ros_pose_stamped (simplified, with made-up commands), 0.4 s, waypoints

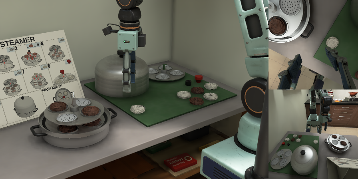R 458 152 158, 0 1 -100, 69 -72 -1, 72. Base. Camera -507 824 636, 75 -54 -40, -58 -81 0
pose: {position: {x: 0.4580, y: 0.1517, z: 0.1576}, orientation: {x: -0.928, y: -0.373, z: -0.003, w: 0.004}}
gripper: {position: 0.0722}
base: {forward: 0.0000, left: 0.0000, turn_left: 0.000}

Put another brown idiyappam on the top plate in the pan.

pose: {position: {x: 0.4460, y: 0.0080, z: 0.1264}, orientation: {x: -0.928, y: -0.373, z: -0.001, w: 0.002}}
base: {forward: -0.0002, left: 0.0000, turn_left: 0.000}
